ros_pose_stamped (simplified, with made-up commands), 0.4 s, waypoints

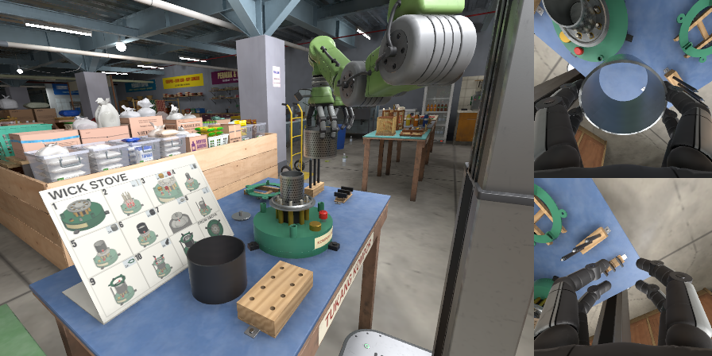R 382 -470 1060, 0 0 -100, -57 -82 0, 37, tips 18 -27 147, 18 26 147, -18 27 146, -18 -27 147. L 349 -119 1076, -1 0 -100, 67 -74 0, 101, tips 19 59 147, 18 -58 147, -18 -58 147, -18 59 147. Base. Camera 34 750 1186, 50 -82 -28, -86 -52 -4
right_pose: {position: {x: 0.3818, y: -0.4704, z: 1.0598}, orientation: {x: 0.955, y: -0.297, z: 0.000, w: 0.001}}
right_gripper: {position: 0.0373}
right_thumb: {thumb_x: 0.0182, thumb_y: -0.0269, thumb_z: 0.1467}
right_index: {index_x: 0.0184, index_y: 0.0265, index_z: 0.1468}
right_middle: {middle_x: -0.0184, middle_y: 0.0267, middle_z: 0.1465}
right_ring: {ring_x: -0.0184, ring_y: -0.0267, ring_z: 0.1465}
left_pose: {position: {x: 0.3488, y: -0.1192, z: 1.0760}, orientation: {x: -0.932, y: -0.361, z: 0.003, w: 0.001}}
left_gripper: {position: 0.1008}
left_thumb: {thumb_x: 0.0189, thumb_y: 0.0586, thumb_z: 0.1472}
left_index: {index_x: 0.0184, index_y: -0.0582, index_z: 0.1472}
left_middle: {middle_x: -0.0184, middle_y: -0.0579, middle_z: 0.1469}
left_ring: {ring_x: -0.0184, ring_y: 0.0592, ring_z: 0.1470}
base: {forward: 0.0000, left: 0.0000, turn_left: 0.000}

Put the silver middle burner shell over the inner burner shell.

right_pose: {position: {x: 0.3815, y: -0.4724, z: 1.0589}, orientation: {x: 0.955, y: -0.297, z: -0.001, w: -0.003}}
right_gripper: {position: 0.0376}
right_index: {index_x: 0.0184, index_y: 0.0266, index_z: 0.1467}
right_middle: {middle_x: -0.0184, middle_y: 0.0258, middle_z: 0.1464}
right_ring: {ring_x: -0.0184, ring_y: -0.0258, ring_z: 0.1465}
left_pose: {position: {x: 0.3485, y: -0.1212, z: 1.0762}, orientation: {x: -0.934, y: -0.357, z: 0.000, w: 0.000}}
left_gripper: {position: 0.0863}
left_thumb: {thumb_x: 0.0186, thumb_y: 0.0410, thumb_z: 0.1480}
left_index: {index_x: 0.0184, index_y: -0.0299, index_z: 0.1471}
left_middle: {middle_x: -0.0184, middle_y: -0.0296, middle_z: 0.1468}
left_ring: {ring_x: -0.0184, ring_y: 0.0313, ring_z: 0.1471}
base: {forward: 0.0144, left: 0.1102, turn_left: -0.002}
